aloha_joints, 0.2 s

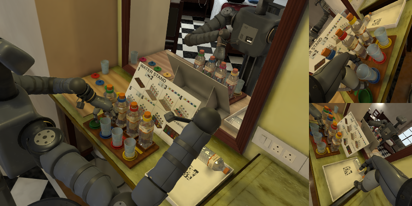R joints 97 87 -63 87 109 -92 -28, 442 -501 312, 0 0 -100, 82 57 0, 24, tips 15 20 124, 15 74 126, 6 44 74, -10 40 66, -22 39 60. L joints 56 19 -62 127 38 -96 46, 413 -35 108, 4 0 -100, -78 62 -3, 60, tips 15 -9 124, 24 -84 126, 7 -84 126, -10 -41 63, -22 -40 56. Torso joints 642. Base. Camera -126 -820 966, 59 53 -62, 71 -70 7
[0.972, 0.327, -1.088, 2.218, 0.664, -1.677, 0.799, 0.62, 0.015, -0.009, 0.124, 0.024, -0.084, 0.126, 0.007, -0.084, 0.126, -0.010, -0.041, 0.063, -0.022, -0.040, 0.056, 1.693, 1.510, -1.106, 1.517, 1.895, -1.604, -0.494, 0.25, 0.015, 0.020, 0.124, 0.015, 0.074, 0.126, 0.006, 0.044, 0.074, -0.010, 0.040, 0.066, -0.022, 0.039, 0.060, 0.642, 0.000, 0.000, 0.000]

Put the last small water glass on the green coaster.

[1.006, 0.361, -1.021, 2.288, 0.731, -1.762, 0.830, 0.63, 0.015, -0.010, 0.124, 0.024, -0.084, 0.126, 0.007, -0.084, 0.126, -0.010, -0.041, 0.065, -0.022, -0.040, 0.058, 1.694, 1.510, -1.105, 1.521, 1.895, -1.605, -0.490, 0.25, 0.015, 0.020, 0.124, 0.015, 0.073, 0.125, 0.006, 0.044, 0.074, -0.010, 0.040, 0.066, -0.021, 0.039, 0.060, 0.642, 0.000, 0.000, 0.000]
